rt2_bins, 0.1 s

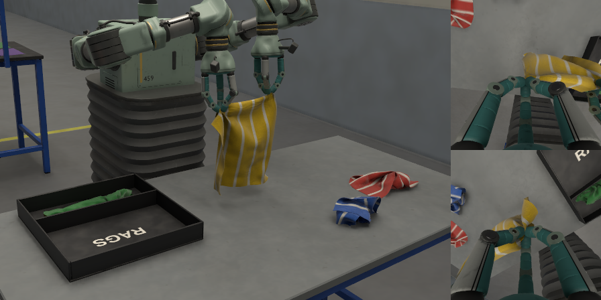R 497 -42 283, 14 0 -99, -93 -34 -13, 0, tips 0 -10 145, 6 2 145, -7 4 146. L 496 126 313, 13 0 -99, 63 -78 8, 0, tips 0 7 146, 7 -5 147, -6 -4 147. Base. Camera 1593 -843 655, -75 57 -34, 59 81 4

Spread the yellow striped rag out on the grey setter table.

0 142 128 128 127 124 128 210 128 128 128 128 128 128 128 128 128 142 127 128 128 124 130 197 128 128 128 128 128 128 128 128 128 128 128 128
